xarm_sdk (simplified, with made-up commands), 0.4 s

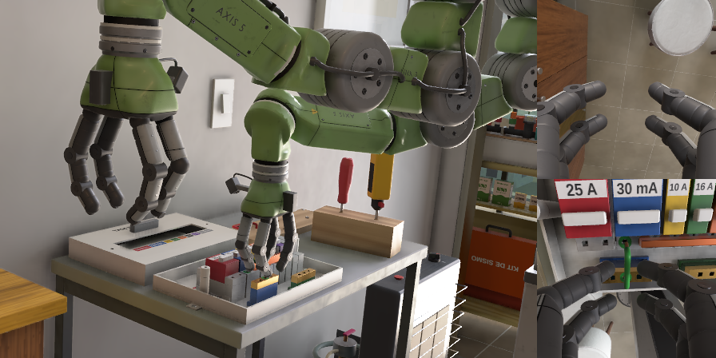R 352 179 915, 0 -5 -100, 0 -100 5, 20, tips 19 -18 146, 18 18 147, -18 18 147, -18 -18 147. L 207 644 1125, 0 0 -100, -99 -11 0, 39, tips 18 28 146, 18 -27 146, -18 -27 146, -18 28 147. Base. Camera -324 1145 1313, 57 -80 -21, -80 -59 8
right.set_servo_cartesian([352.1, 178.9, 915.4, 177.2, 0.2, -0.3])
right.set_gripper_position(133)
right.move_thumb(18.8, -17.8, 146.3)
right.move_index(18.4, 17.9, 146.6)
right.move_middle(-18.4, 17.9, 146.8)
right.move_ring(-18.4, -18.1, 146.7)
left.set_servo_cartesian([207.2, 643.7, 1124.6, 179.9, -0.3, -83.6])
left.set_gripper_position(260)
left.move_thumb(18.4, 27.6, 146.4)
left.move_index(18.4, -27.0, 146.4)
left.move_middle(-18.4, -27.0, 146.4)
left.move_ring(-18.4, 27.5, 146.6)
base.move(0.0, 0.0, 0.0)

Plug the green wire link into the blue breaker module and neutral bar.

right.set_servo_cartesian([348.0, 177.5, 929.1, 177.1, 0.2, -0.2])
right.set_gripper_position(132)
right.move_thumb(18.8, -18.6, 146.5)
right.move_index(18.4, 18.4, 146.7)
right.move_middle(-18.4, 18.1, 146.7)
right.move_ring(-18.4, -18.2, 146.5)
left.set_servo_cartesian([207.0, 643.6, 1124.6, 179.9, -0.3, -83.6])
left.set_gripper_position(259)
left.move_thumb(18.4, 27.7, 146.4)
left.move_index(18.4, -26.6, 146.3)
left.move_middle(-18.4, -26.6, 146.3)
left.move_ring(-18.4, 27.6, 146.5)
base.move(0.0, -0.2, 0.0)
